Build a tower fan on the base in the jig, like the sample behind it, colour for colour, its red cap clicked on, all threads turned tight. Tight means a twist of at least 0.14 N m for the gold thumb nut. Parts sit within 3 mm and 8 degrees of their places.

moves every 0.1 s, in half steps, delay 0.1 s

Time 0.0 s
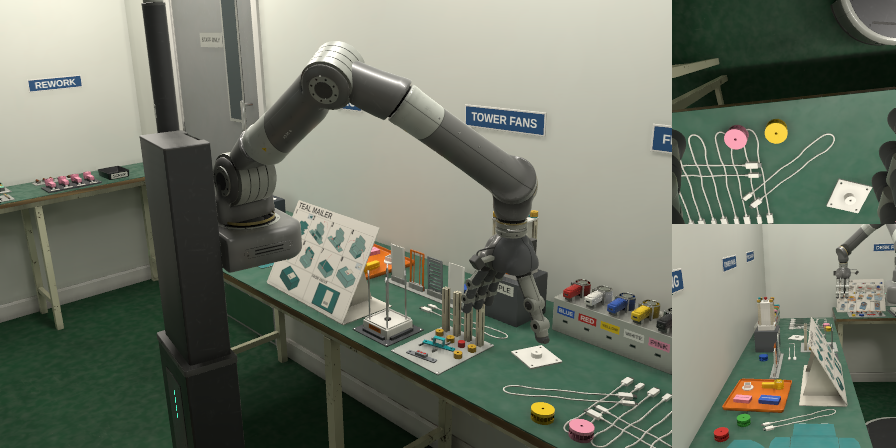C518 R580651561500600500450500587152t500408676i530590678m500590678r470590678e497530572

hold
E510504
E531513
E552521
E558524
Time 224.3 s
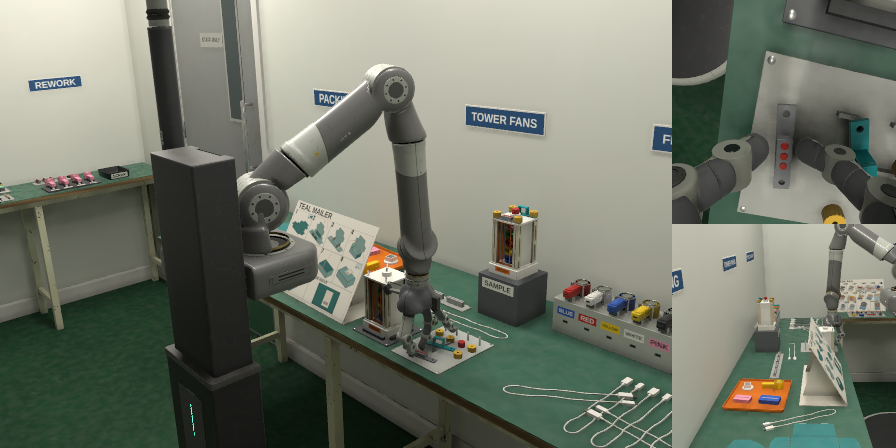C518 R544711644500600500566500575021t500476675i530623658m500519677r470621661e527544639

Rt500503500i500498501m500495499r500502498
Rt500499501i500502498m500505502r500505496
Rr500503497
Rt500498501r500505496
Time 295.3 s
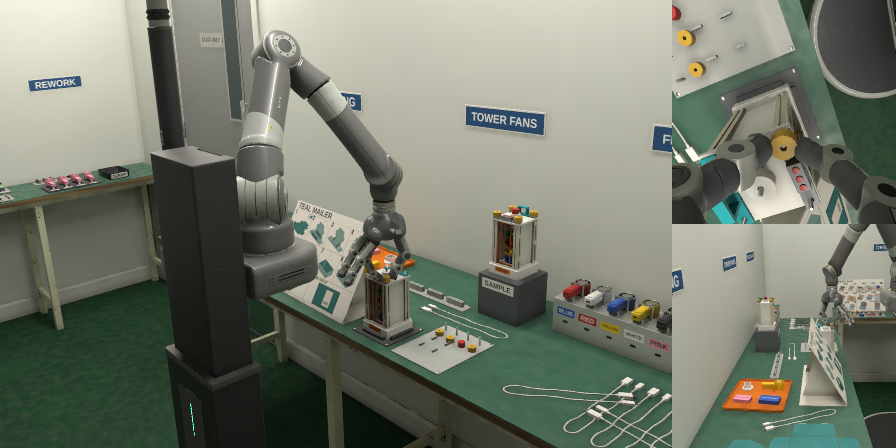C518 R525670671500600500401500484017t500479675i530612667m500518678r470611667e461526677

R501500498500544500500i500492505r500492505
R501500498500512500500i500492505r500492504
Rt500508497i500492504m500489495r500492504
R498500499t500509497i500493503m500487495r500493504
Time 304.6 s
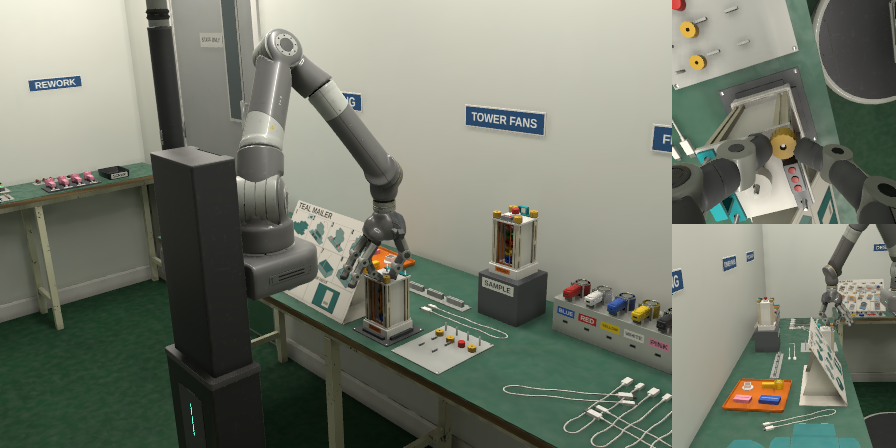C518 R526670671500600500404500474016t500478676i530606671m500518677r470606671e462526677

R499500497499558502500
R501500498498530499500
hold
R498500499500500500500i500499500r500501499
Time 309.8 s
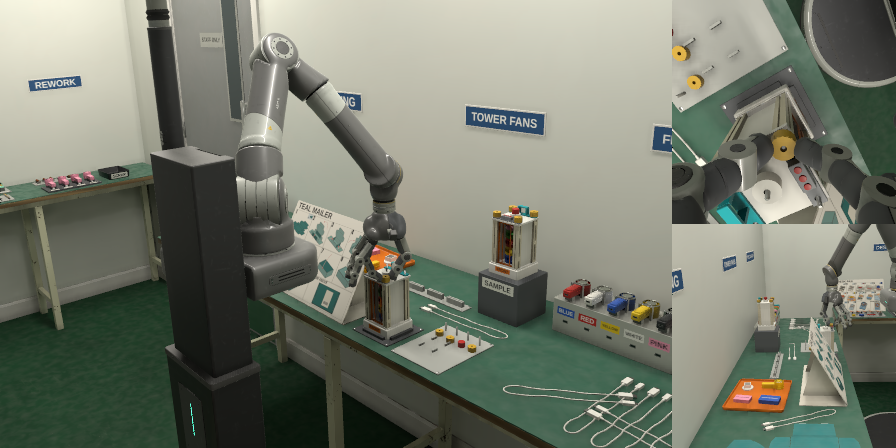C518 R525670671500600500401500488015t500479676i530594676m500518678r470595677e460528679

Rt500522490m500467483
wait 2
Rt500514495m500479491
Rt500502499m500496499
Rt500499500m500501500
Rt500498500m500502500
Rt500497500m500503500
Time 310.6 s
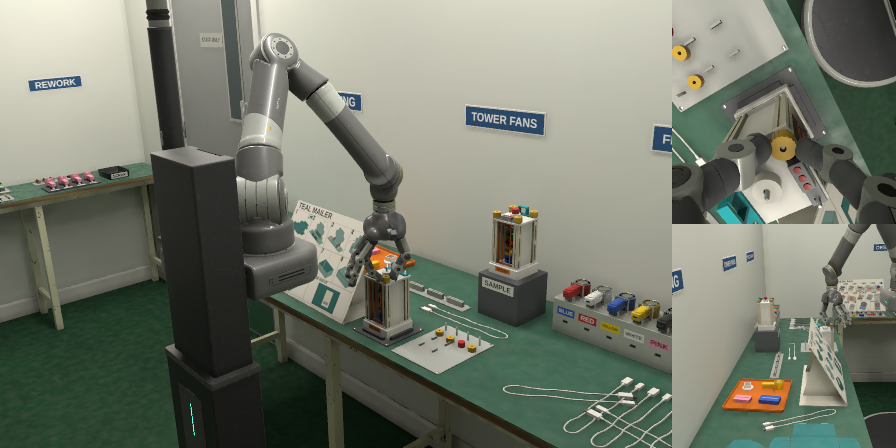C518 R525670671500600500401500488018t500478676i530595676m500519678r470595677e460528679

Rm500503500
hold
hold
Ri500505497m500501500r500505497
Ri500516491r500517491
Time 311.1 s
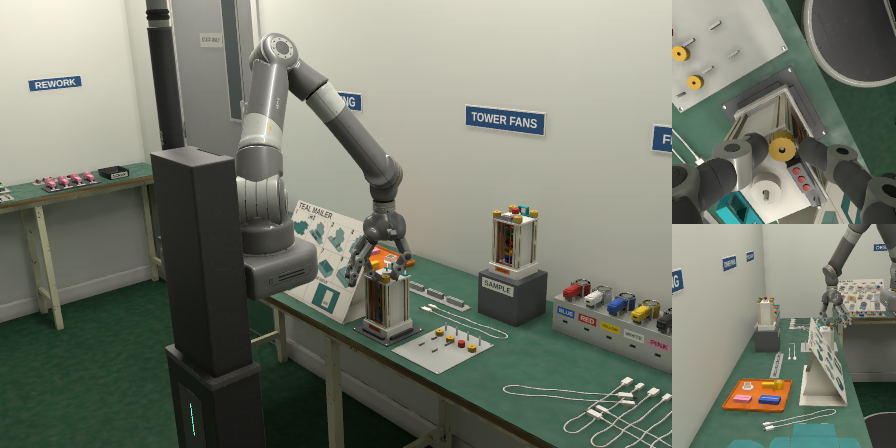C518 R525670671500600500401500488024t500475676i530595676m500522678r470595677e460528679

Ri500520488m500501500r500523486
Rt500499500i500519488
Ri500515490r500513490
Ri500510493r500509493
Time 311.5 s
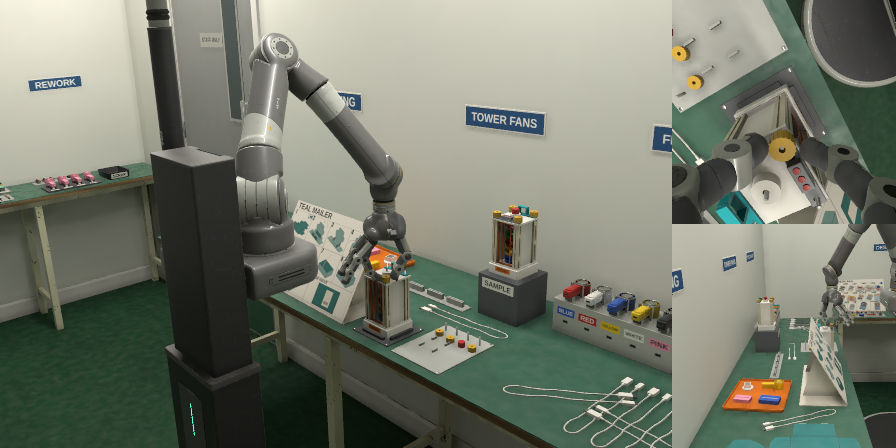C518 R525670671500600500401500488025t500475676i530614665m500523678r470615665e460528679

Ri500506495r500506495
hold
Rt500501500r500501499
R500500500500486500500i500503497r500501499
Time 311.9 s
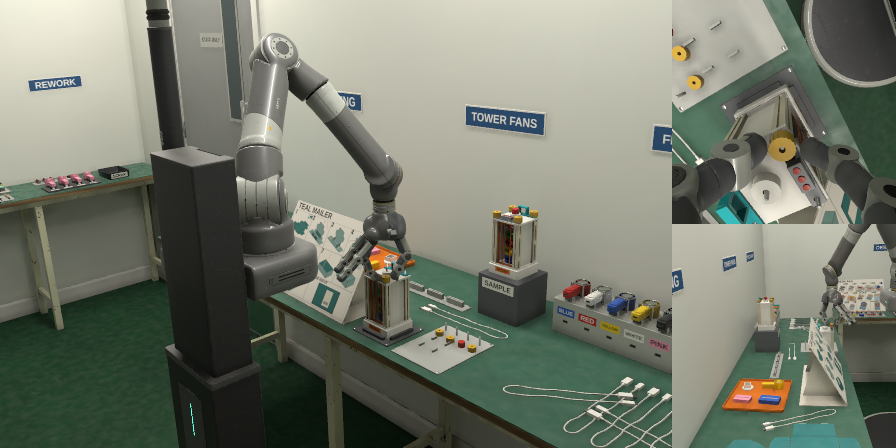C518 R525670671500600500401500488026t500474676i530622659m500523678r470624658e460528679

R500500500500454500500
R500498500500426500500
R501498498500416500500
R501500498500416500500e533476459
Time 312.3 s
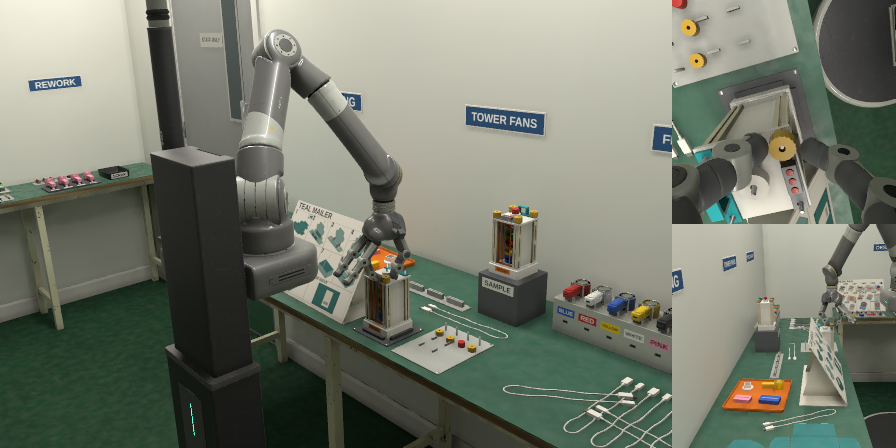C518 R525670671500600500410500457025t500475676i530622659m500523678r470625657e462525675

R500500500500416500500
R502500501500416500500
R500500500500416500500
R499498502500430500500
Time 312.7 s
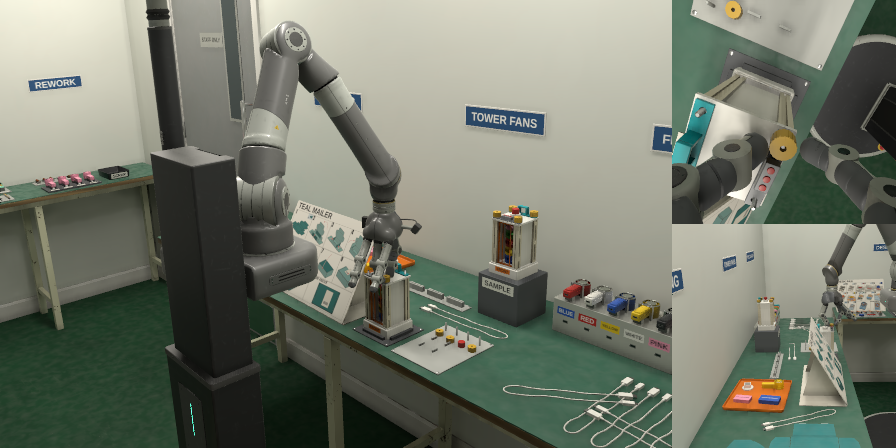C518 R526670671500600500455500411025t500475676i530622659m500523678r470625657e469520667

R500498500500464500500
R500500500
hold
hold
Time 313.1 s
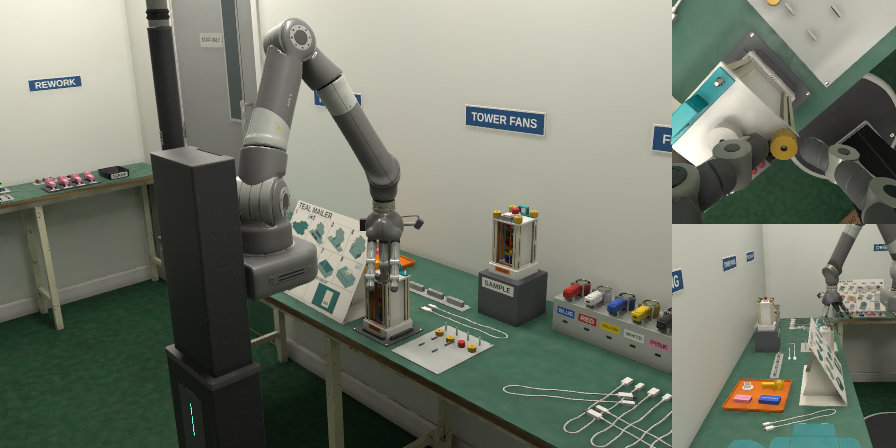C518 R526670671500600500486500401025t500475676i530622659m500523678r470625657e471519664

Rt500505500i500503498m500495500
hold
Rt500506500m500494500
Rt500501499m500499499
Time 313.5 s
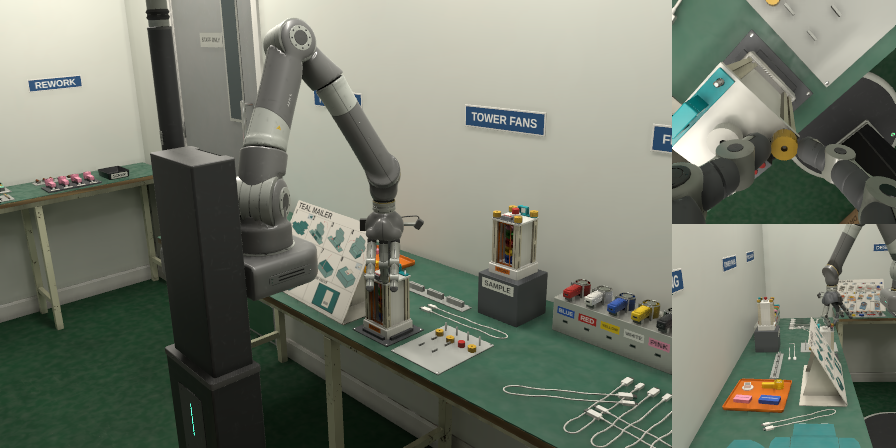C518 R526670671500600500485500401020t500478676i530624658m500521679r470625657e471519664

Rt500509497i500498502m500486495r500497503
Rt500517493i500493506m500474488r500493506
Rt500520491m500470486r500493506
Rt500521490i500492506m500468484r500492506
R500500500500502500500t500522490i500492506m500467483r500492506
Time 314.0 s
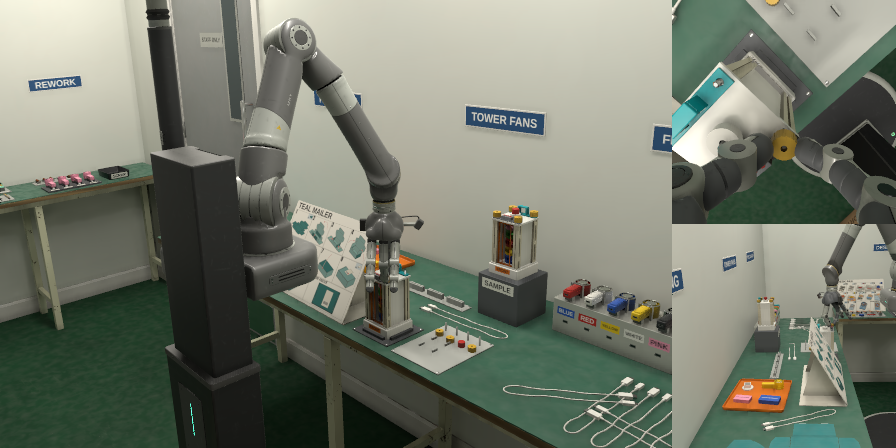C518 R526670671500600500485500401016t500479676i530619662m500518678r470619662e471519664

R501500498500518500500i500492506r500492506
R501500498500534500500i500492505r500492505
R500500500499542502500i500492505r500492505
R498500499500544500500t500519492i500492505m500471486r500492505
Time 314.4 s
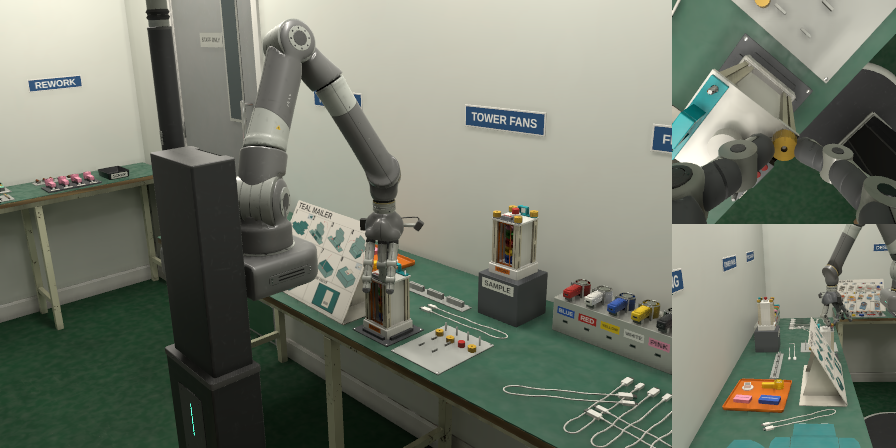C518 R526671671500600500472500404015t500480675i530610668m500518677r470610669e470520665

R500500500500544500500t500516494i500492505m500476489r500492505
R498500499500544500500t500514494i500492504m500477490
R499500497500544500500t500509497i500494503m500485495
R499500497500540500500r500499500
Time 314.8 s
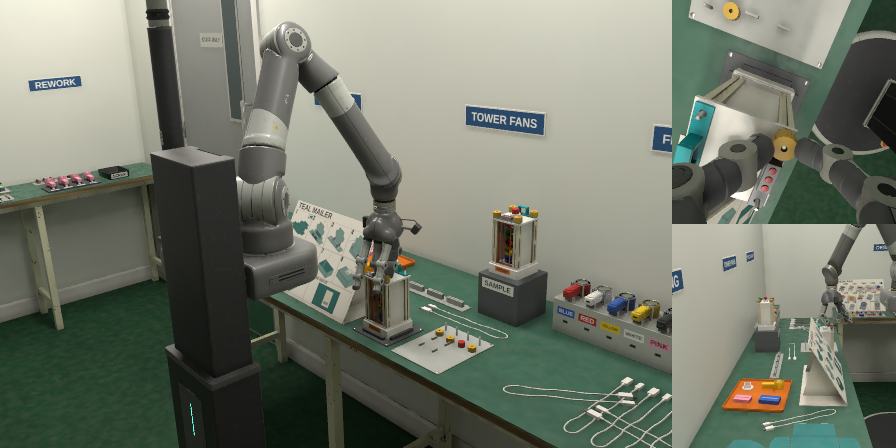C518 R526670671500600500442500419015t500480675i530600674m500518677r470601674e468521669

R500500500500524500500t500512496i500497501m500482493
R500500500500508500500t500514495m500479491
Rt500517493i500498501m500475489r500498501
Rt500519492i500499500m500472487r500497501
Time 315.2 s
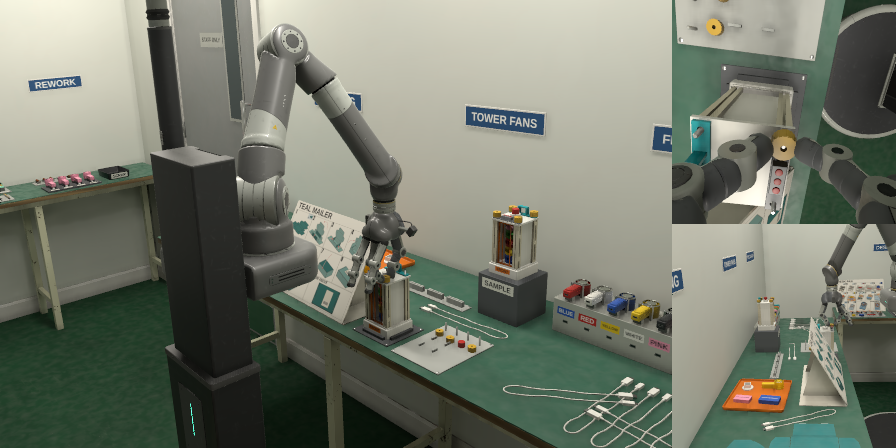C518 R526670671500600500427500432016t500479676i530596676m500518678r470599675e466522671

Rt500521491m500469485
Rt500522490m500468483r500498501
Rm500468484r500498501
hold
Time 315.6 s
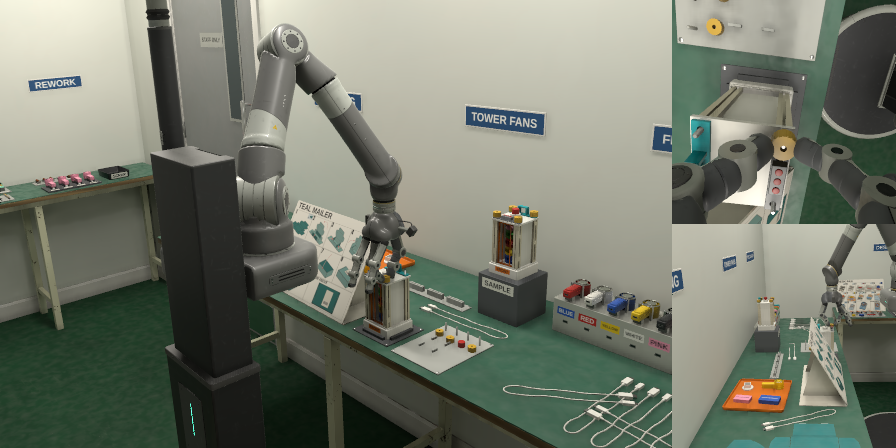C518 R526670671500600500427500431015t500480675i530594676m500518677r470596676e466522671

Rt500516493m500475489r500499500
Rt500506498m500491497r500501500
Rt500499500m500501500
Rt500498500m500502500
Rt500497500m500503500
hold
Rt500498500
hold
Ri500510495m500501500r500509495
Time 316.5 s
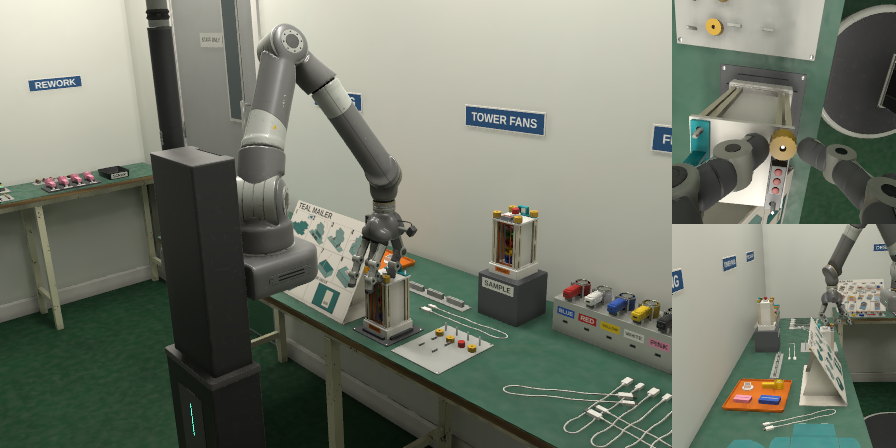C518 R525670671500600500427500432022t500476676i530594676m500521678r470596676e466522671

Ri500517491m500502500r500519489
Ri500517491r500520487
Ri500516490r500517488
Rt500499500i500514490r500510492
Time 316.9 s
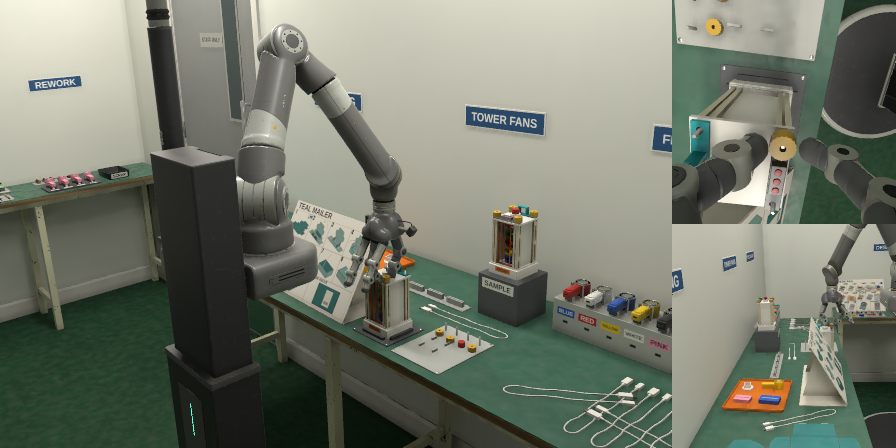C518 R525670671500600500427500432025t500475676i530609669m500523678r470613666e466522671

Rt500500501i500511491r500509492
Rt500500501
R500500500500494500500t500501500r500503497
R500500500500464500500t500500499i500505496
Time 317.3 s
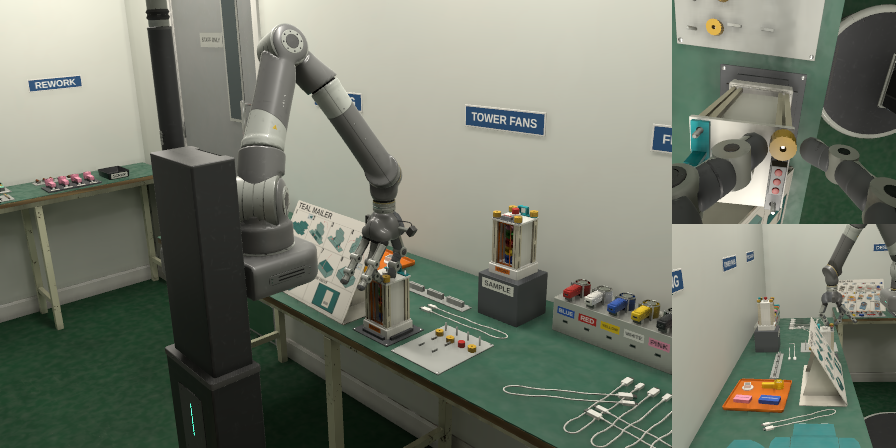C518 R525670671500600500427500432026t500475676i530621660m500523678r470623659e466522671

R500500500500430500500i500503497
R501498498500414500500i500504496
R501498498500418500500i500501499
R500500500500450500500i500501499
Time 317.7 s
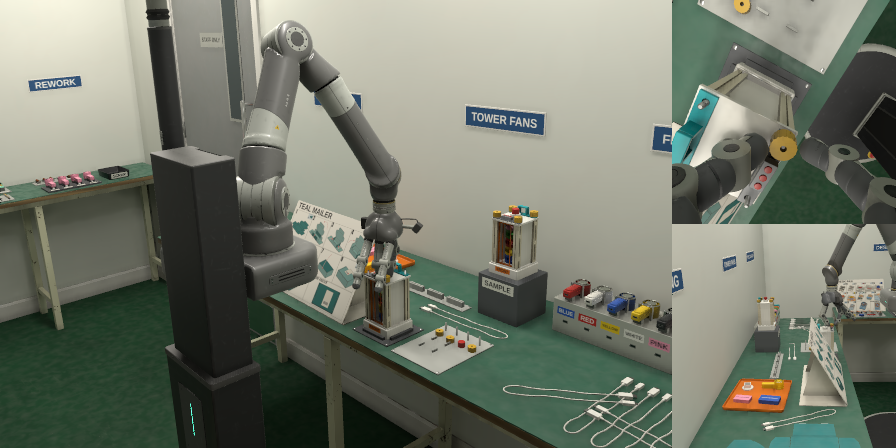C518 R526670671500600500464500407025t500475675i530624658m500523678r470624657e469520666

hold
hold
Rt500500501
Rt500503501m500496500
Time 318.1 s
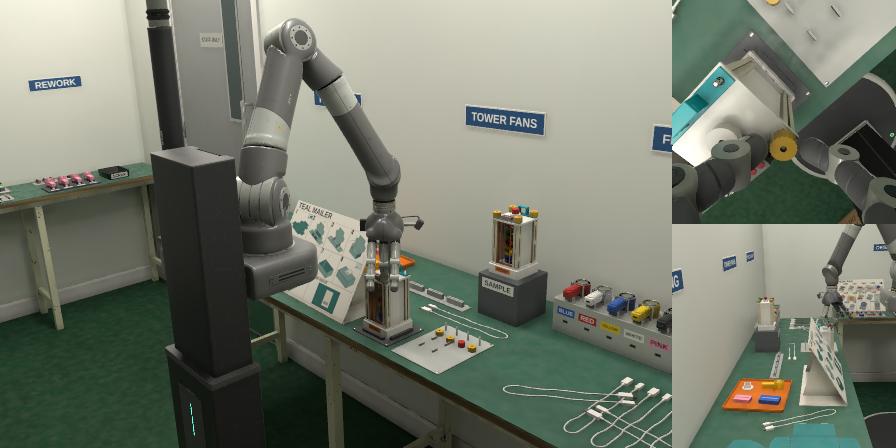C518 R526670671500600500486500401025t500475675i530624657m500523678r470624657e471519664

Rt500504500m500495500
Rt500505500m500495500
Rt500506500m500495500
R498500499t500502500m500500499
Rt500508497i500497502m500487495r500498502
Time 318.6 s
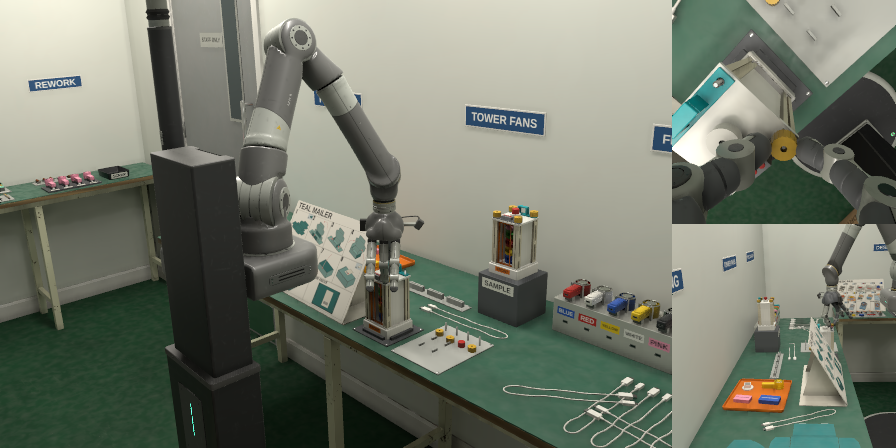C518 R526670671500600500485500401019t500478677i530624657m500520679r470624657e471519664

Rt500516493i500493506m500475489r500493506
Rt500523489i500492506m500466483
Rt500522490i500492506r500492506
R500498500500502500500t500522490i500492506m500467483r500492506
R500498500500514500500i500492505r500492506
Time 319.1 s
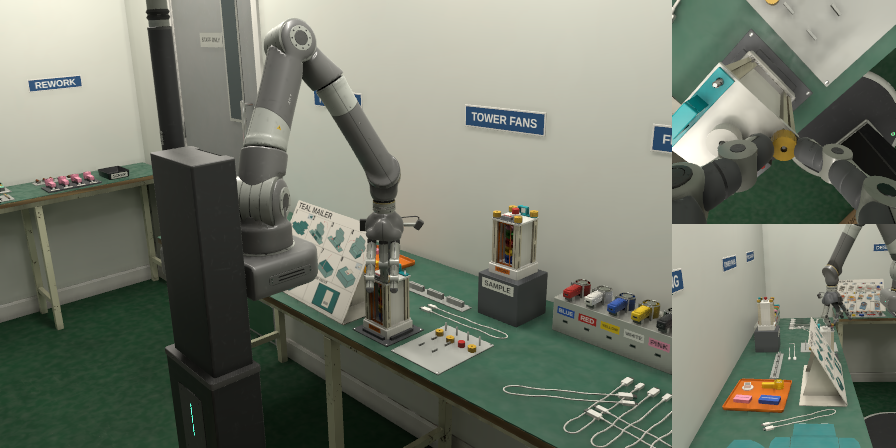C518 R525671671500600500485500401015t500480675i530616663m500518677r470617663e471519664

R500500500500528500500i500492505r500492505
R498498499500536500500i500492505r500492505
R498498499500538500500t500517493i500492505m500474488r500492505
R500500500500538500500i500492504m500473488r500492505
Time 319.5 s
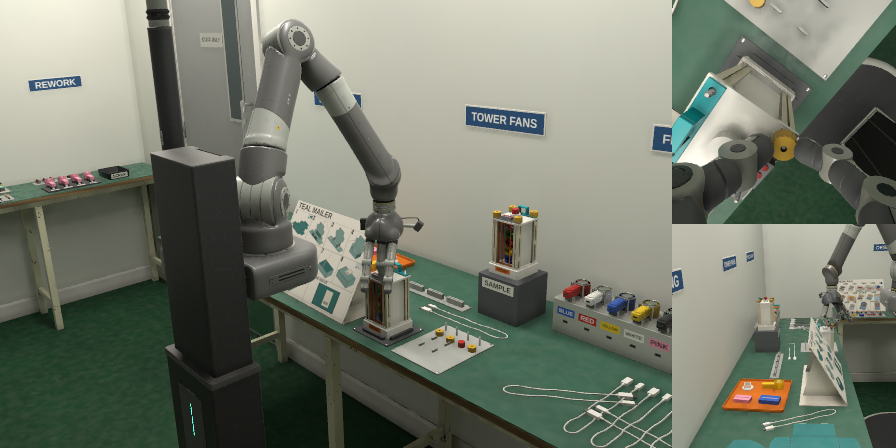C518 R525670671500600500467500405015t500480675i530607670m500518677r470607670e470520666

R500498500500536500500t500520492i500492504m500470486r500492504
R500498500500526500500t500522490i500493504m500467483r500496502
R503500499500516500500r500497501
R503500499500514500500t500519492i500497502m500471486r500497501
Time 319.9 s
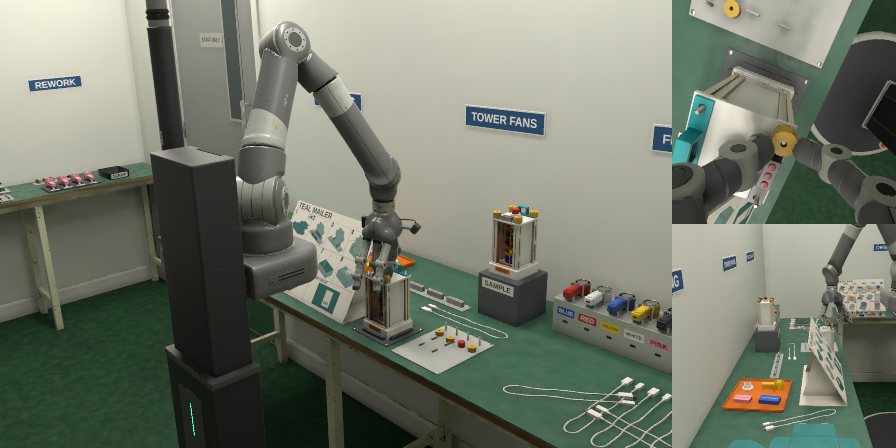C518 R525670672500600500445500416014t500480675i530597675m500517677r470598675e467521668

R503500499500514500500t500521491m500467484
R503500499500512500500r500497501
R500500500500512500500
R500500500r500499500
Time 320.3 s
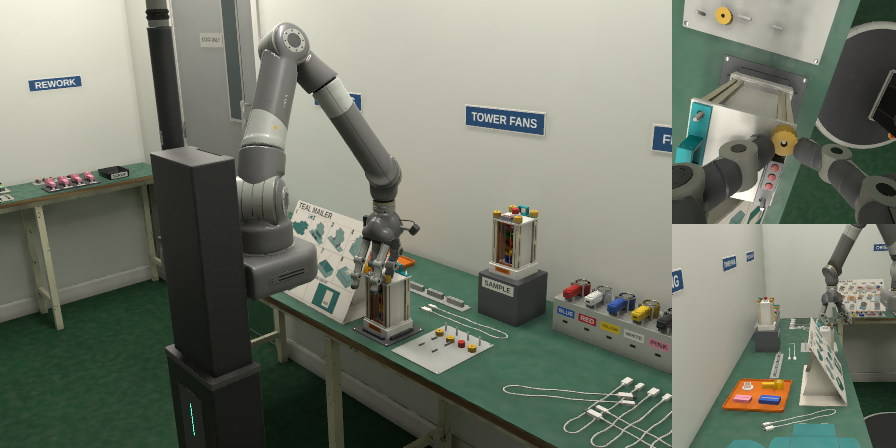C518 R525670671500600500437500422014t500480675i530595677m500517677r470595676e467522670

hold
hold
hold
hold
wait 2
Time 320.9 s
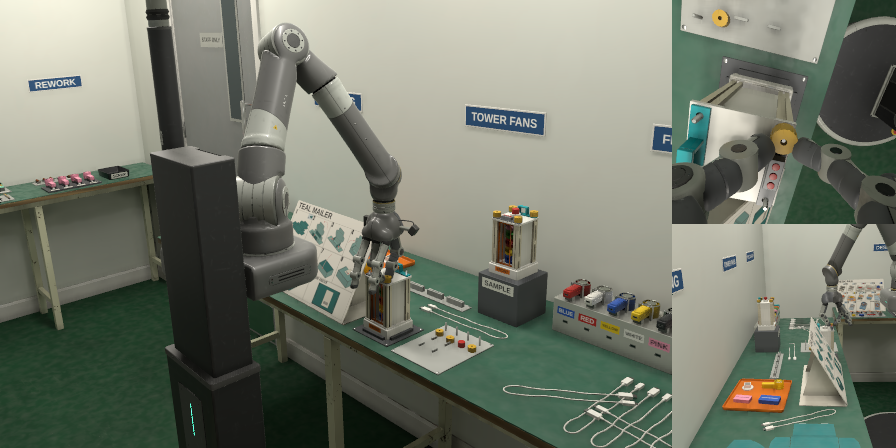C518 R525670671500600500435500424013t500481675i530595677m500517677r470594676e467522670

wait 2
Rt500511496m500483493
Rt500499500m500499500
Rt500498500m500501500
Rt500497500m500502500
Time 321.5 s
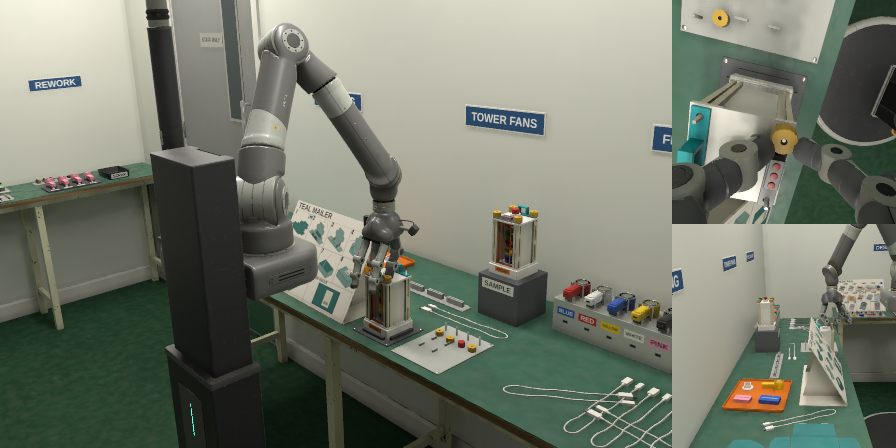C518 R525670671500600500435500424015t500480675i530595677m500518678r470594676e467522670

Rt500497500m500503500
Ri500502499r500502499
Rt500498499m500502499
Rt500499500i500507497m500501500r500507497
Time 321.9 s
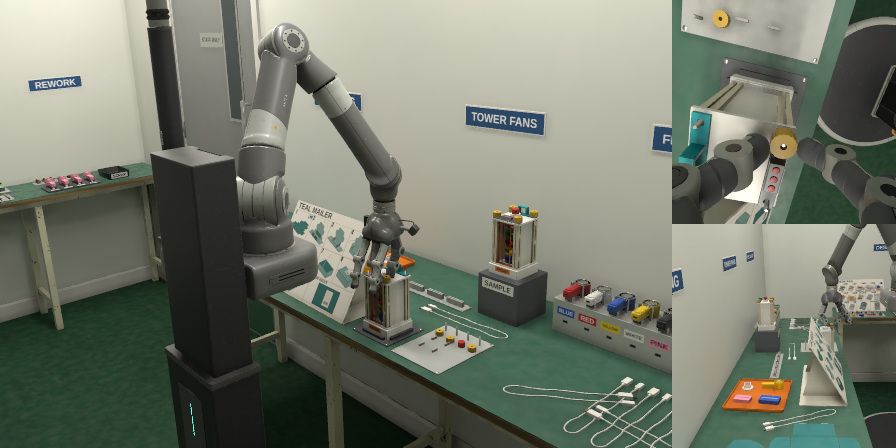C518 R525670671500600500435500424022t500476676i530595677m500521678r470594676e467522670

Ri500517491m500502500r500518491
Ri500520488r500520488
Rt500499500i500518487r500518488
Ri500513490r500513490
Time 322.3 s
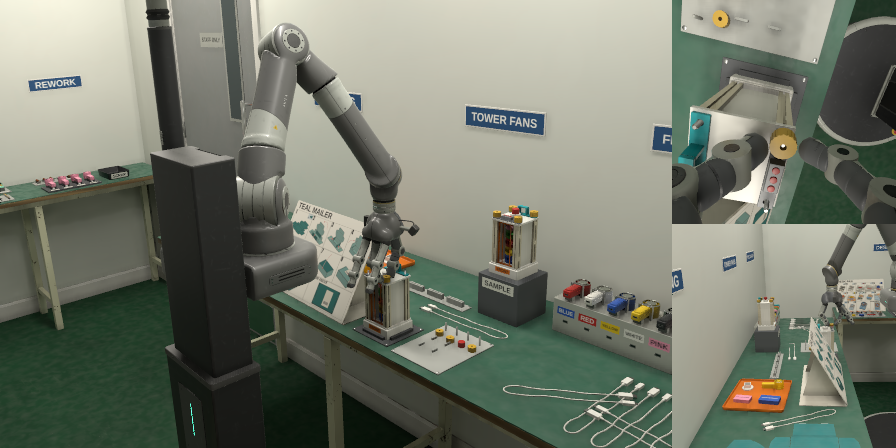C518 R525670671500600500435500424024t500475676i530610669m500523678r470610668e467522670

Ri500508493r500509493
Ri500505495r500505495
R503500499i500503497
R503500499500484500500
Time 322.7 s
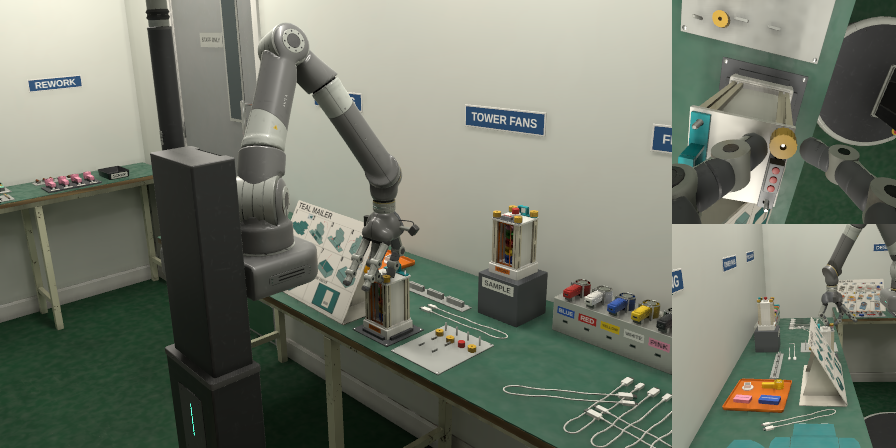C518 R525670671500600500435500424026t500474676i530622659m500523678r470623658e467522670

R501500498500454500500
R500500500502432501500r500501500
R501500498502426501500
R500498500500444500500
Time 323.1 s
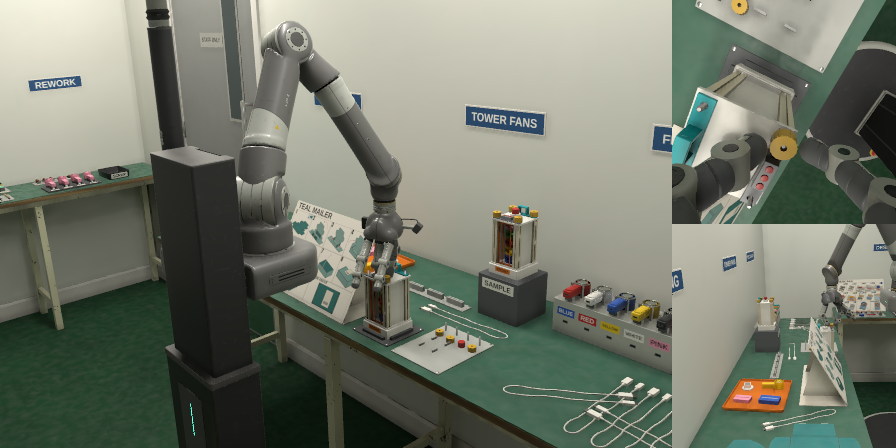C518 R526671671500600500461500408026t500474676i530625656m500523678r470625656e470520667

R500498500500474500500
hold
hold
hold
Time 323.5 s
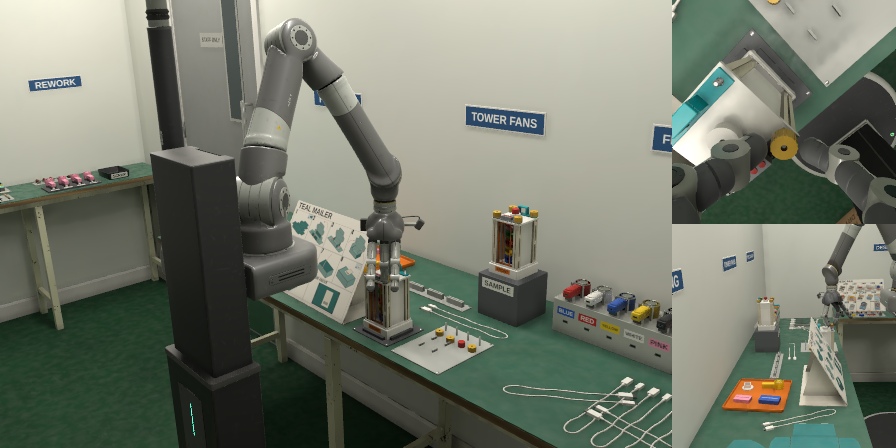C518 R526670671499600500486500401026t500474676i530625656m500523678r470625657e472519664

Rt500503500m500497500
Rt500504500m500496500
Rm500496500
Rt500504500m500496500
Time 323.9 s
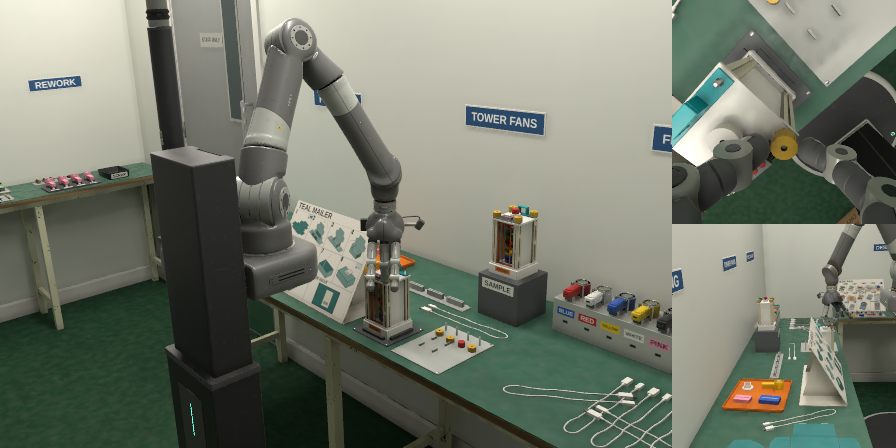C518 R526670671499600500486500401020t500477676i530625656m500520678r470625657e472519664

Rt500504500m500501500
Rt500503499i500499501m500494498
Rt500511495i500495505m500481492r500496503
Rt500519492i500493506m500469486r500493506
Rt500521491i500493506m500467484r500492506
Rt500516494i500492506m500475489r500492506
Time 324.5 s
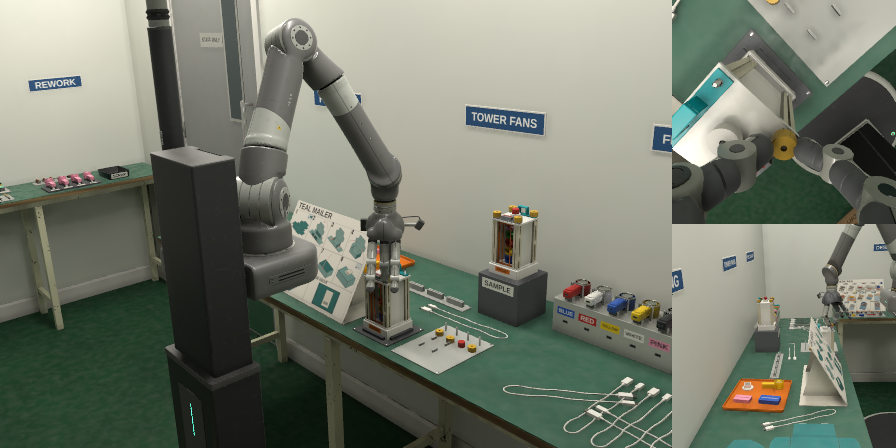C518 R526670671499600500486500401015t500479675i530620661m500518677r470620661e472519664

Rt500516493i500492506m500474488r500492506
Rt500519492i500492506m500471486r500492505
Rt500521491i500492505m500468484r500492505
Ri500492505r500492505
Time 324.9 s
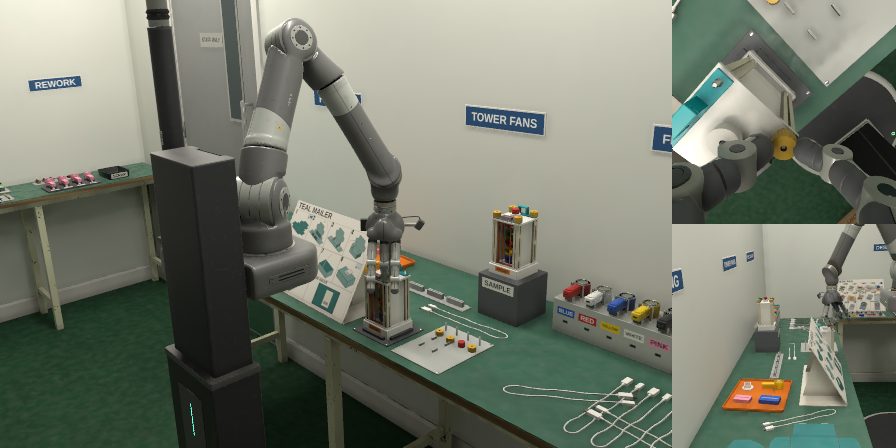C518 R526670671499600500486500401015t500480675i530611668m500518677r470610668e472519664

Ri500493504r500492505
R500500500500502500500i500492504r500492505
R500500500498516499500r500493504
R500500500498530499500i500494503
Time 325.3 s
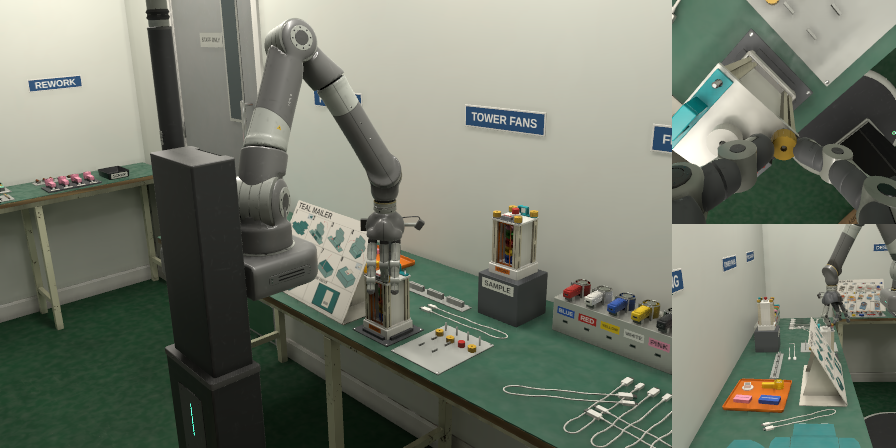C518 R526670671499600500483500401015t500480675i530601673m500518677r470600674e472519664

R500500500501536498500i500495502
R500500500500536500500t500515494i500494502m500475489r500498501
R500500500500538500500t500516493i500496501
R500502500498538499500t500518492i500499501m500471486r500499500
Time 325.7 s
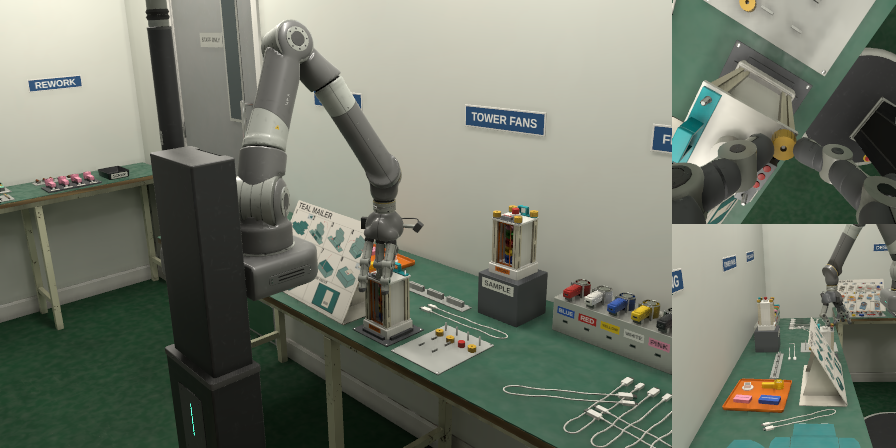C518 R526670671500600500458500409015t500480675i530594676m500518677r470597676e469520666

R500502500500538500500t500520491i500501500m500468484
R500502500500534500500r500499500
R501502498500522500500r500498500
hold
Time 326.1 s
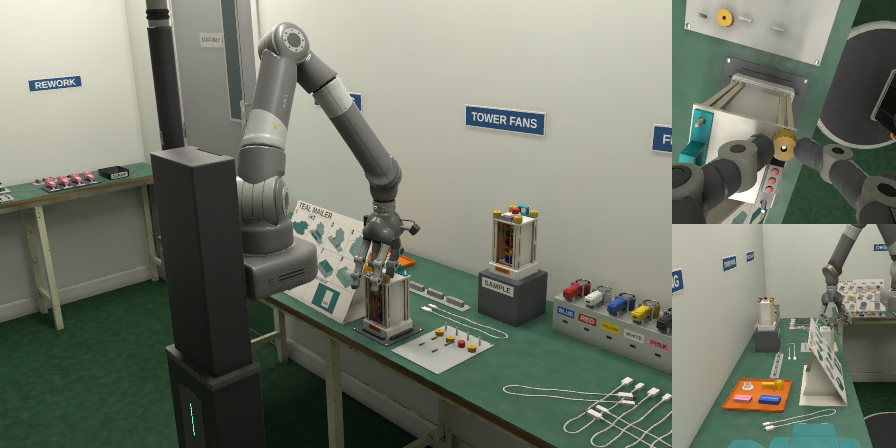C518 R526670671500600500436500423015t500480675i530594676m500518677r470595676e467522669

hold
hold
hold
R500500500500500500500
hold
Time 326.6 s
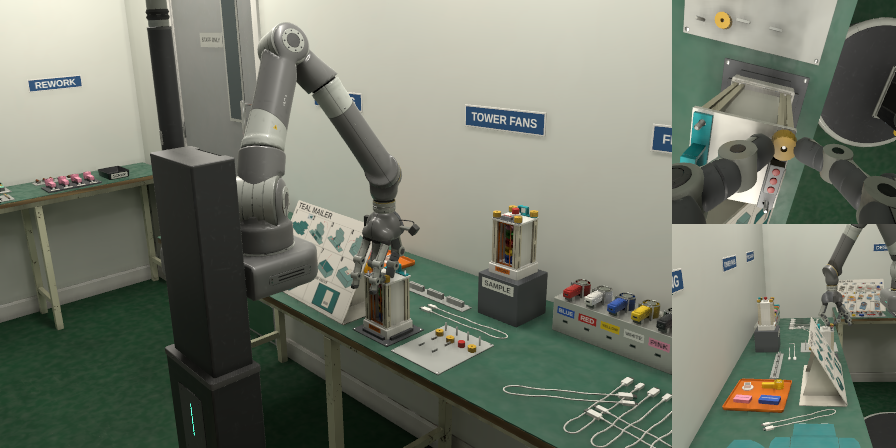C518 R526670671501600500435501424015t500480675i530594676m500518677r470594676e467522670

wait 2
Rt500512495m500479491
Rt500502499m500496499
Rt500499500m500501500
Rt500498500m500502500
Rt500498500m500502500
hold
Rt500499500i500502499m500501500r500502499
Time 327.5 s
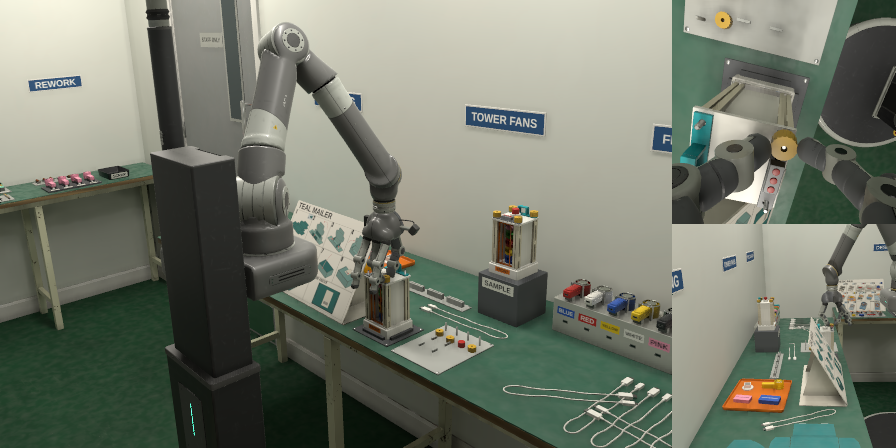C518 R526670671500600500435501424021t500477675i530594676m500521678r470594676e467522670

Rt500499500
hold
Ri500504498r500505498
Ri500515492m500501500r500514493
Rt500499501i500520488r500517491
Ri500519488m500501500r500516490
